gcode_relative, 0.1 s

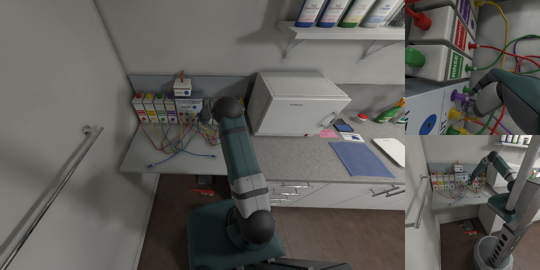R 781 58 964, 80 45 -39, -11 -54 -84, 11, tips 15 28 125, 15 66 126, 6 43 74. Base. Head -10 49. Camera 17 160 1660, 64 -11 -76, -17 -99 0

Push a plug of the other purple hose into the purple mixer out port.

G91 G1 X-0.1 Y0.0 Z-1.9 A0.0 B0.0 C0.0 S5.8
M100 (thumb) 0.5 6.1 0.1
M100 (index) 1.2 -6.5 0.1
M100 (base) -0.1 0.0 0.0
